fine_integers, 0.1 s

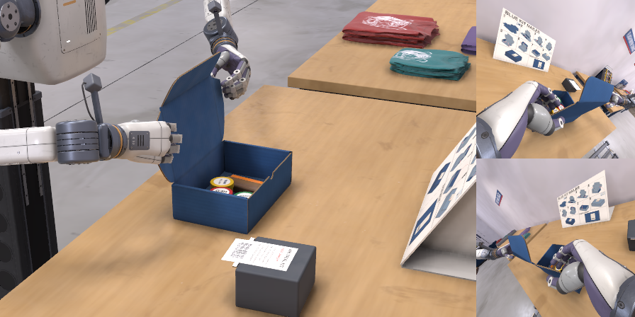R 443 -231 1005, -33 88 -35, 94 35 0, 22, tips 15 28 124, 21 65 125, 4 65 126, -12 66 122, -28 67 109. L 427 89 1002, -11 -93 -35, -99 11 0, 23, tips 15 -28 124, 21 -66 125, 4 -66 125, -12 -66 122, -27 -69 109. Base. Camera 1136 -1451 1571, -36 84 -41, 92 39 0
44330,-23105,100542,-11502,-16584,-7942,2180,1526,2815,12423,2128,6533,12549,373,6457,12563,-1245,6559,12156,-2766,6713,10899,42747,8894,100191,13661,-15264,9502,2301,1527,-2833,12410,2099,-6630,12520,435,-6640,12494,-1230,-6575,12178,-2719,-6860,10948,0,0,0

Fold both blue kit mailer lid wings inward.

44331,-23111,100555,-11505,-16588,-7941,1327,1526,3215,12423,2128,6033,12549,372,5857,12563,-1245,6059,12156,-2766,6213,10899,42740,8914,100195,13664,-15268,9501,1677,1517,-3051,12412,2099,-6230,12520,435,-6240,12493,-1230,-6075,12178,-2719,-6360,10948,2,4,1
